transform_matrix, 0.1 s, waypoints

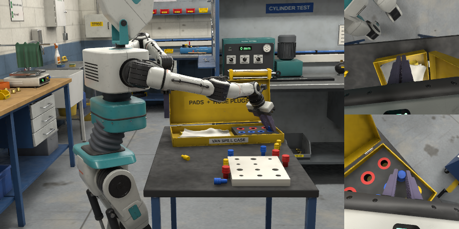R 753 -194 48, 57 10 -82, 18 -98 0, 22. L 309 45 125, 0 0 -100, 49 87 0, 3. Base. Camera -621 -1687 576, 47 85 -22, 87 -49 -3
right matrix: 0.804 0.181 0.566 0.753 0.150 -0.984 0.102 -0.194 0.575 0.003 -0.818 0.048; gripper: 0.022
left matrix: -0.869 0.494 -0.001 0.309 0.494 0.869 -0.002 0.045 -0.001 -0.002 -1.000 0.125; gripper: 0.003
base: 0.000 0.000 0.000

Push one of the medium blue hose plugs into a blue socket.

right matrix: 0.808 0.176 0.561 0.753 0.146 -0.984 0.099 -0.194 0.570 0.002 -0.822 0.052; gripper: 0.000
left matrix: -0.869 0.494 -0.003 0.310 0.494 0.869 0.004 0.046 0.004 0.002 -1.000 0.126; gripper: 0.006
base: 0.001 0.000 0.000
